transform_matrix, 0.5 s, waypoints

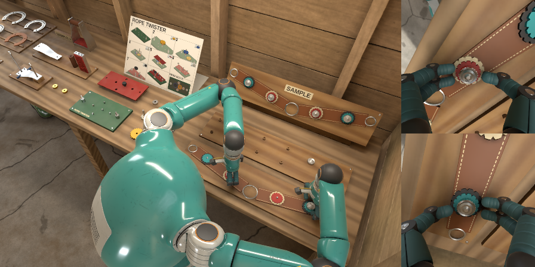R 523 -198 878, -1 1 -100, 37 93 0, 44, tips 0 -33 129, 12 28 131, -12 28 131. L 303 36 877, -2 0 -100, 27 96 -1, 41, tips 0 30 129, 12 -27 130, -12 -28 131. Base. Camera 1 -492 1949, 20 57 -80, 93 -37 -3
right matrix: -0.929 0.369 -0.006 0.523 0.369 0.929 0.006 -0.198 0.008 0.004 -1.000 0.878; gripper: 0.044; thumb: 0.000 -0.033 0.129; index: 0.012 0.028 0.131; middle: -0.012 0.028 0.131
left matrix: -0.962 0.272 -0.023 0.303 0.272 0.962 -0.002 0.036 0.022 -0.009 -1.000 0.877; gripper: 0.041; thumb: 0.000 0.030 0.129; index: 0.012 -0.027 0.130; middle: -0.012 -0.028 0.131
base: 0.000 0.000 0.000

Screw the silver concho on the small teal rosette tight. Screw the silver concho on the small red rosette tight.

right matrix: -0.994 -0.106 -0.008 0.523 -0.106 0.994 0.003 -0.198 0.008 0.004 -1.000 0.878; gripper: 0.043; thumb: 0.000 -0.030 0.130; index: 0.012 0.029 0.131; middle: -0.012 0.029 0.131
left matrix: -0.974 -0.223 -0.022 0.303 -0.223 0.975 0.004 0.036 0.021 0.008 -1.000 0.878; gripper: 0.042; index: 0.012 -0.028 0.130; middle: -0.012 -0.029 0.131
base: -0.001 0.000 0.000
